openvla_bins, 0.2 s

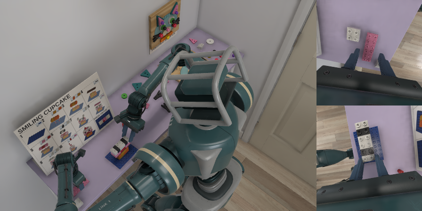R -139 142 1421, -25 79 56, -78 -51 37, 30. L -347 330 1332, 0 59 81, 77 51 -37, 50. Base. Camera 1322, 0 -59 -81

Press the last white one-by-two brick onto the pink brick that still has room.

128 128 128 128 129 129 0 128 128 128 128 128 128 117 128 128 128
